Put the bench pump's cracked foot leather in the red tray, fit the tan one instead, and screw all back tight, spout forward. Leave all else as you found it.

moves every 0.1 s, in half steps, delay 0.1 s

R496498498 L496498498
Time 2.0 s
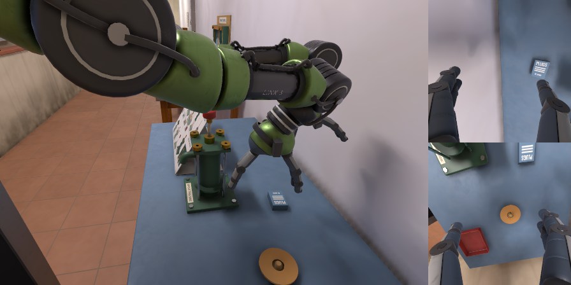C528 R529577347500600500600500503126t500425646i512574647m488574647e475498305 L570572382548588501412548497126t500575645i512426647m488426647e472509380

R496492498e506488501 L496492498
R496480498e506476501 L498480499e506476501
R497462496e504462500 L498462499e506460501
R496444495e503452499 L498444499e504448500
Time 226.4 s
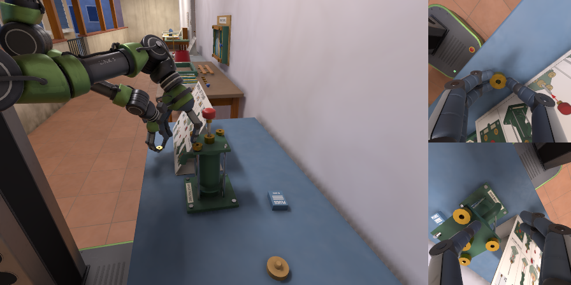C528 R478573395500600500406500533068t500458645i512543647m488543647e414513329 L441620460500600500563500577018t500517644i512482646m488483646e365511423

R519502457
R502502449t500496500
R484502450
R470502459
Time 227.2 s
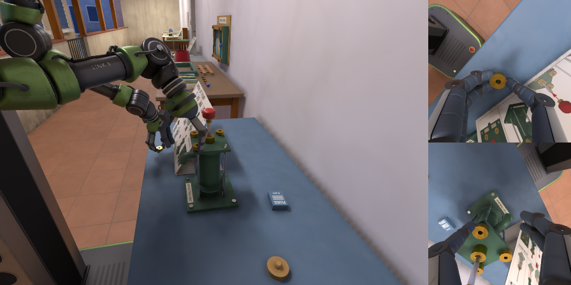C528 R478573385500600500406500533077t500448645i512543647m488543647e409514322 L441619459500600500563500577018t500517644i512482646m488483646e365511423

R471490559t500512500
R506492569t500509500
R540502545t500501500
R558506516t500496500
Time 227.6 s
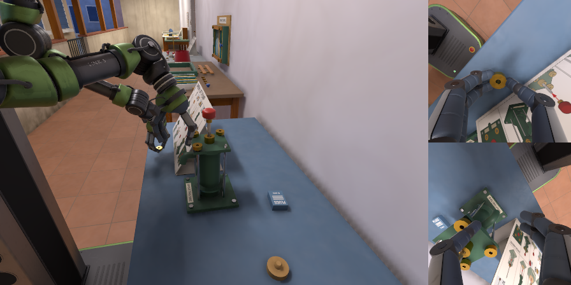C528 R473572394500600500406500533065t500461646i512543647m488543647e412514327 L440619459500600500563500577018t500517644i512482646m488483646e365511423

R554506485
R540506465
R519502457t500498500
R504502452t500497500
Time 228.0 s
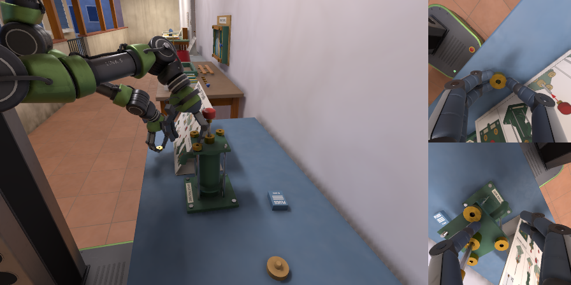C528 R481573394500600501406500533067t500458645i512543647m488543647e414513329 L441620460500600500563500577018t500517644i512482646m488483646e365511423

R495502458
hold
hold
Rt500504500
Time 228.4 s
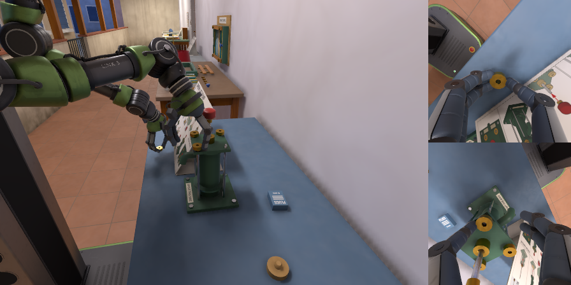C528 R482573388500600500405500533073t500452645i512543647m488543647e412514326 L441619459500600500563500577018t500517644i512482646m488483646e365511423

Rt500505500
hold
R493500496t500506500
R484500490t500506500
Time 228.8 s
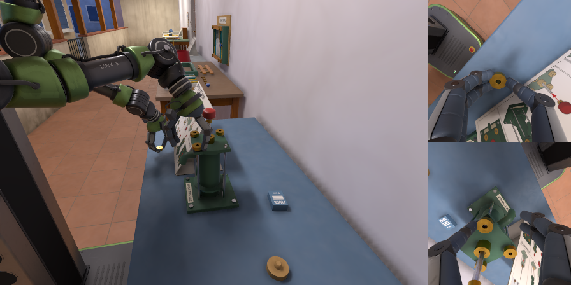C528 R482573388500600500406500533073t500453645i512543647m488543647e412514326 L441619459500600500563500577018t500517644i512482646m488483646e365511423

R471500484t500507500
R458498485
R448496495t500509500
R441492518t500510500
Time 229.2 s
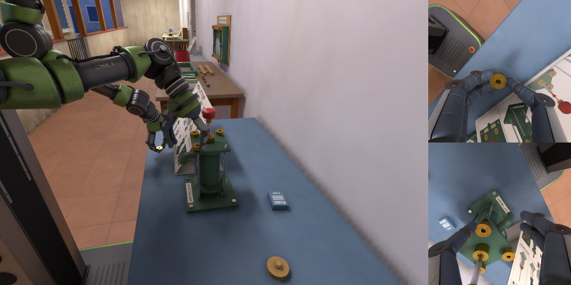C528 R480573386500600500406500533074t500452645i512543647m488543647e410514323 L441619459500600500563500577018t500517644i512482646m488483646e365511423

R443488539t500511500
R473490562
R507496565t500499500 Lt500475489
R542502544t500495500
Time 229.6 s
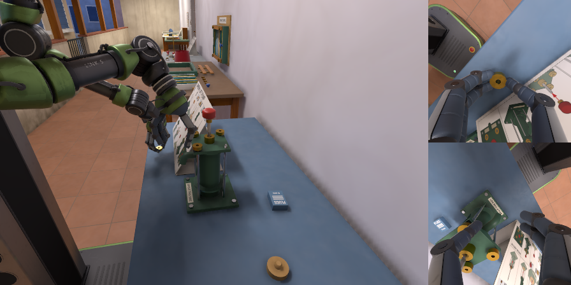C528 R472572390500600500406500533064t500462645i512543647m488543647e410514323 L440619459500600500563500577018t500517644i512482646m488483646e365511423

R560506517
R556506485t500497500 Li500525488m500524488
R542506466t500498500 Li500524489m500523489
R520504455
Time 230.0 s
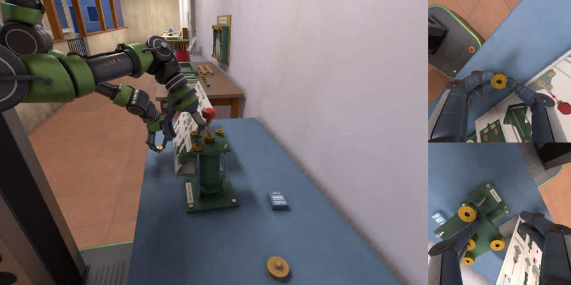C528 R480573395500600500406500533068t500457645i512543647m488543647e414513330 L441620459500600500563500577018t500519645i512483645m488484645e365511423

R502502449 Lt500475489i500522490m500522490
R484502450 Lm500521490
R468500459
R455500472t500504500
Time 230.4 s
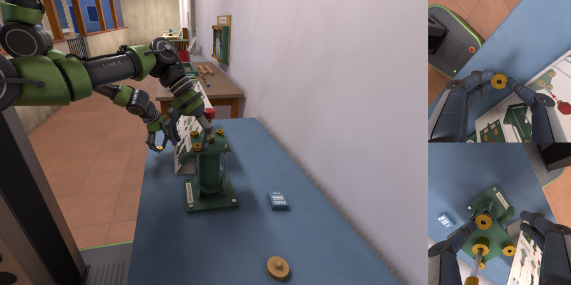C528 R482573389500600500405500533073t500452645i512543647m488543647e412514326 L441620459500600500563500577018t500519645i512483645m488484645e365511423

R447498491t500506500
R441492516t500507500
R445488540t500508500
R473490562t500508500
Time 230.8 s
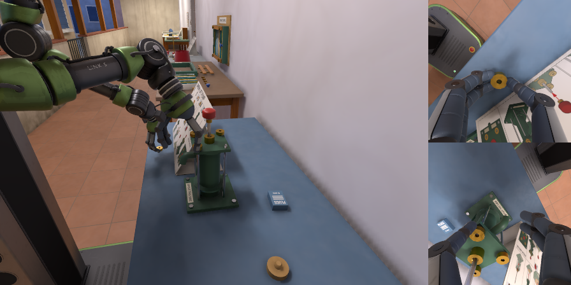C528 R474573386500600500406500534072t500454645i512543647m488543647e409514322 L441619459500600500563500577018t500519645i512483645m488484645e365511423

R508494567t500505500
R542502545t500499500
R559504519t500497500
R556506487
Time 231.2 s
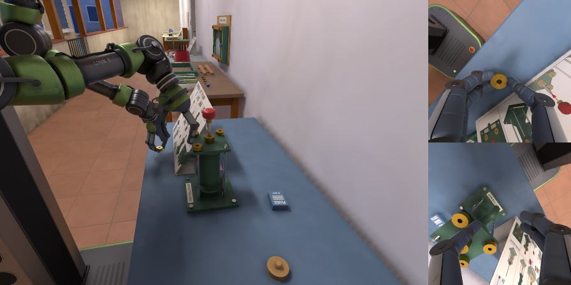C528 R474572395500600500406500533066t500459645i512543647m488543647e412514327 L440619459500600500563500577018t500519645i512483645m488484645e365511423

R542504466
R520504453
R502502449
R484502450t500499500
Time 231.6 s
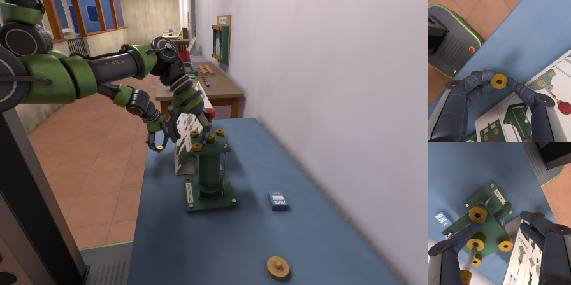C528 R482573393500600501406500533069t500456645i512543647m488543647e414514329 L441620459500600500563500577018t500519645i512483645m488484645e365511423

R466500456
R453500470t500504500
R448498483t500506500
R460496487t500507501
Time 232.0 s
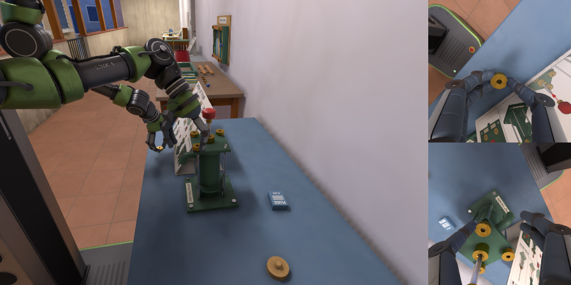C528 R480573386500600500406500533075t500451645i512543647m488543647e410514323 L441619459500600500563500577018t500519645i512483645m488484645e365511423

R481496482t500508501
R519498477t500504500
R551500480t500499500
R573502503
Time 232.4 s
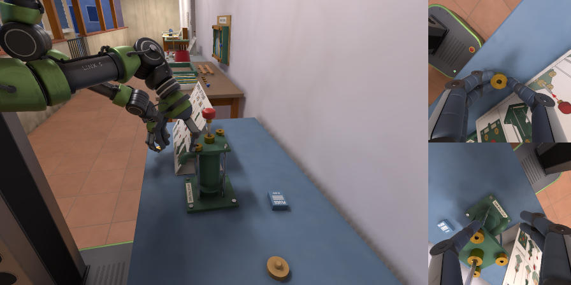C528 R477573383500600500406500533067t500458646i512543647m488543647e408514321 L440619459500600500563500577018t500519645i512483645m488484645e365511423

R577502524
R558500526 Li500521491m500520491
hold
R511498506
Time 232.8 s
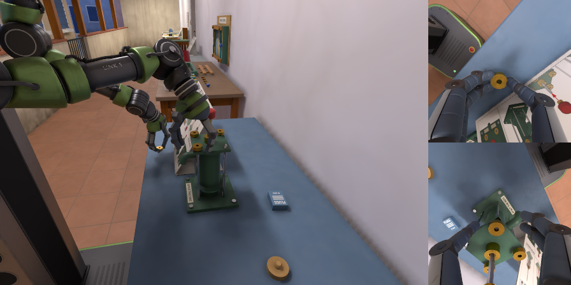C528 R487573385499600500406499533069t500456646i512543647m488543647e413514327 L441619459500600500563500577018t500519645i512483645m488484645e365511423

hold
hold
hold
hold
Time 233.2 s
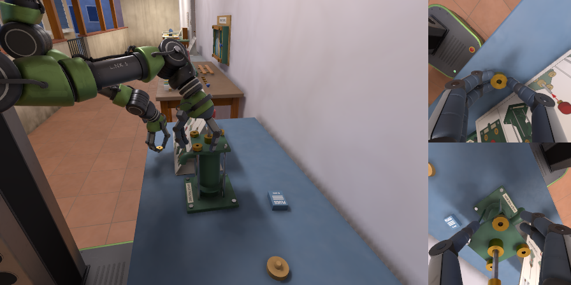C528 R489573386500600500406500533069t500456646i512543647m488543647e414514328 L441619459500600500563500577018t500519645i512483645m488484645e365511423

hold
hold
hold
R498500498
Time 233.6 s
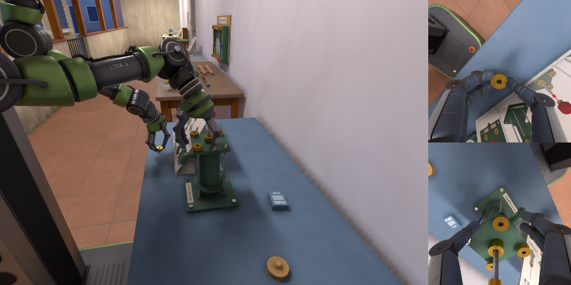C528 R489573386500600500406500533069t500456646i512543647m488543647e414514328 L441619459500600500563500577018t500519645i512483645m488484645e365511423

hold
hold
R498486500500502500500t500508500i500492500m500492500 L513456495500498500500
R498470500500506500500t500512500i500488500m500488500 L531414488500494500500
R498450500500512500500t500512500i500488500m500488500 L558378475500492500500
